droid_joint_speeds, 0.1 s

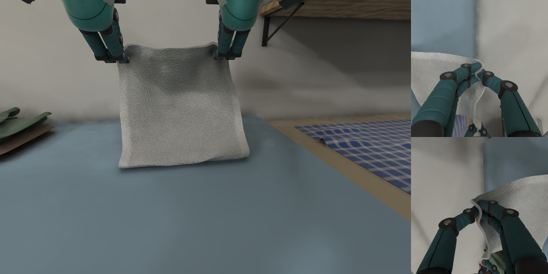R joints 93 55 -59 124 32 -93 -97, 590 -107 997, 83 0 -55, -55 1 -83, 0, tips 0 -5 146, 12 4 147, -12 5 147. L joints 134 56 -108 124 42 -72 -67, 584 85 993, 83 -1 -55, 55 0 83, 0, tips 0 2 146, 12 -5 147, -12 -6 147. Torso joints 415. Base. Head -8 23. Camera 192 -14 981, 91 -14 -39, -15 -99 0

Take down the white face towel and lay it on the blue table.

[-0.01, -0.10, -0.10, -0.21, -0.07, 0.06, -0.07, 1.00, 0.000, 0.000, 0.000, 0.000, 0.000, 0.000, 0.000, 0.000, 0.000, -0.09, -0.06, -0.02, -0.26, 0.06, 0.19, -0.14, 1.00, 0.000, 0.000, 0.000, 0.000, 0.000, 0.000, 0.000, 0.000, 0.000, 0.000, 0.000, 0.000, 0.00, 0.00, 0.00]
